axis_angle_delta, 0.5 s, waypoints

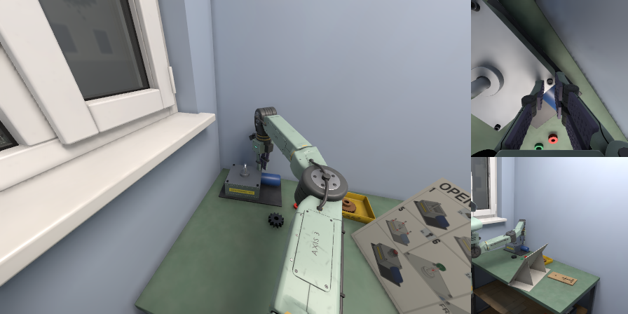R 892 103 101, 5 0 -100, 79 -61 4, 16. Base. Camera 242 27 536, 82 26 -51, 30 -95 0

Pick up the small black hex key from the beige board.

position: -1.3 -1.8 4.0; rotation: 0.18 -0.04 -0.98 5.0; gripper: 2.4
base: 0.0 0.0 0.0
